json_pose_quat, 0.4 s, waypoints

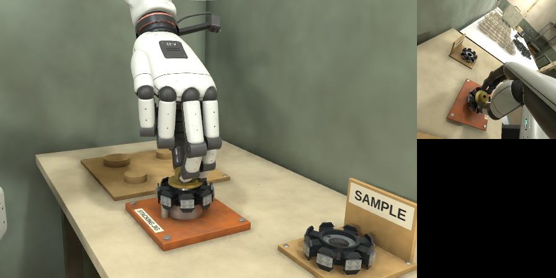R 437 195 89, -1 0 -100, 25 -97 -1, 35, tips 21 38 176, 34 94 178, 9 94 178, -14 57 90, -30 54 82. Camera 374 -414 290, 15 95 -26, 99 -15 2
{"arm": {"position": [0.437, 0.195, 0.089], "rotation": [0.002, -0.992, -0.125, 0.007], "gripper": 0.035, "thumb": [0.021, 0.038, 0.176], "index": [0.034, 0.094, 0.178], "middle": [0.009, 0.094, 0.178], "ring": [-0.014, 0.057, 0.090], "little": [-0.030, 0.054, 0.082]}}

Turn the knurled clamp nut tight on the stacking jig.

{"arm": {"position": [0.436, 0.195, 0.089], "rotation": [-0.004, -0.852, -0.524, 0.001], "gripper": 0.034, "thumb": [0.021, 0.039, 0.177], "middle": [0.009, 0.093, 0.178], "ring": [-0.015, 0.058, 0.094], "little": [-0.030, 0.054, 0.084]}}
